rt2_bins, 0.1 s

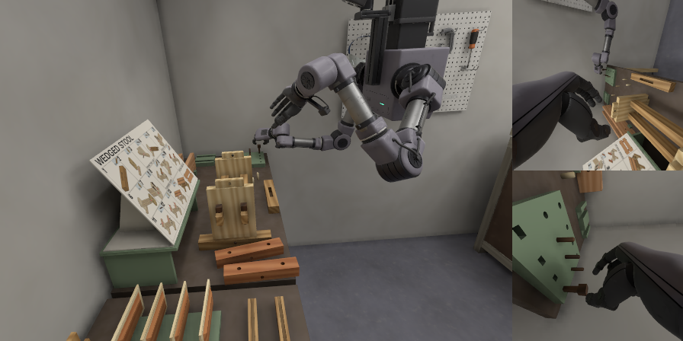R 556 -444 907, 8 -78 -62, 98 -6 20, 23, tips 15 20 125, 23 72 125, 5 43 74, -11 40 66, -27 38 59. L 525 277 1204, 67 -25 -70, 35 94 0, 46, tips 15 -16 124, 23 -77 125, 5 -77 125, -14 -78 122, -35 -78 109. Base. Camera 619 1123 1416, -2 -91 -40, -100 4 -5

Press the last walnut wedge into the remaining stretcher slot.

0 128 128 128 128 128 128 194 128 128 128 128 128 128 128 128 128 128 128 128 128 128 128 128 128 128 128 128 128 132 128 128 128 128 128 128 128 128 128 128 128 128 128 128 128 128 128 128
